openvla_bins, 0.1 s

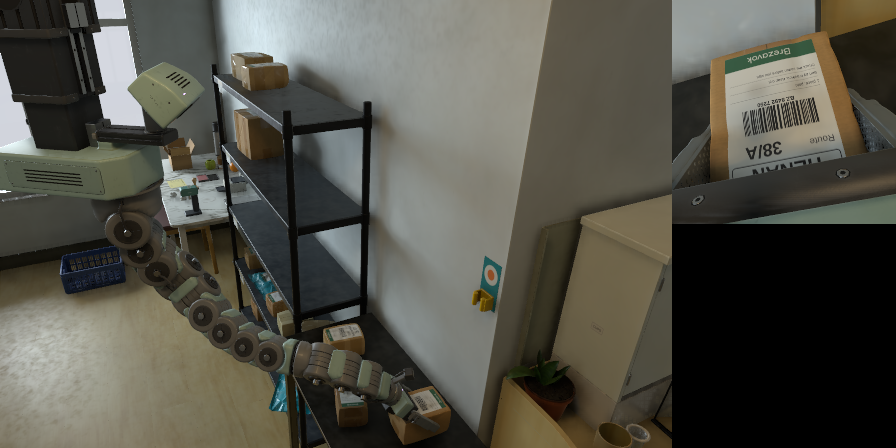R 246 528 1357, 67 53 53, 35 41 -85, 104. Base. Camera 1145, -1 -90 -44

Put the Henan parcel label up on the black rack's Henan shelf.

121 119 120 128 128 128 228 128 128 128
